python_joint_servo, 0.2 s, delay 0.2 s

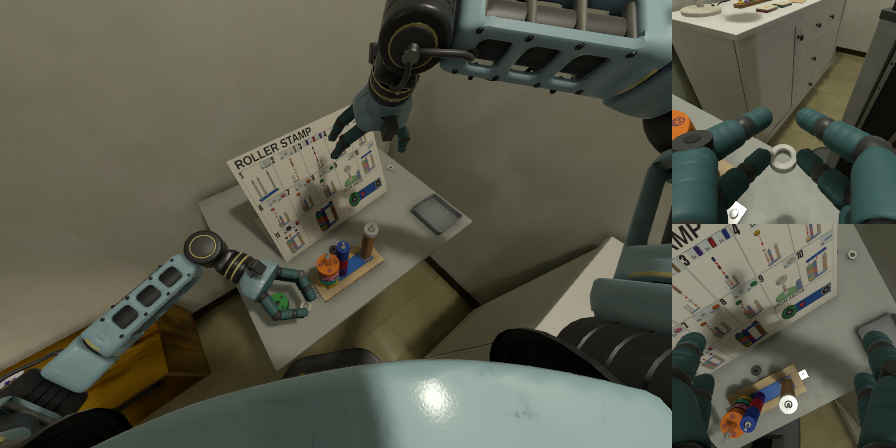R joints 119 45 -96 115 -89 85 -20, 484 -133 322, 43 0 -91, 0 -100 0, 112, tips 19 -66 131, 19 67 131, -19 66 131, -19 -66 131. L joints 15 44 -41 115 111 -79 9, 257 33 115, -51 -78 -35, -84 55 0, 16, tips 19 16 131, 19 -16 131, -19 -18 131, -19 18 132. Torso joints 658. Base. Head -9 55. Camera 124 -11 587, 56 -9 -82, -16 -99 0
right.servo_j([2.072, 0.779, -1.678, 2.003, -1.558, 1.491, -0.346])
right.gripper.move(0.112)
right.move_thumb(0.019, -0.066, 0.131)
right.move_index(0.019, 0.067, 0.131)
right.move_middle(-0.019, 0.066, 0.131)
right.move_ring(-0.019, -0.066, 0.131)
left.servo_j([0.264, 0.769, -0.714, 2.016, 1.936, -1.383, 0.159])
left.gripper.move(0.016)
left.move_thumb(0.019, 0.016, 0.131)
left.move_index(0.019, -0.016, 0.131)
left.move_middle(-0.019, -0.018, 0.131)
left.move_ring(-0.019, 0.018, 0.132)
torso.move(0.658)
base.move(0.000, 0.000, 0.000)
head.move(-0.161, 0.966)

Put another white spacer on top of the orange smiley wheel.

left.servo_j([0.339, 0.784, -0.614, 2.209, 1.863, -1.121, 0.571])
left.gripper.move(0.017)
left.move_middle(-0.019, -0.012, 0.129)
left.move_ring(-0.019, 0.013, 0.129)
head.move(-0.160, 0.966)
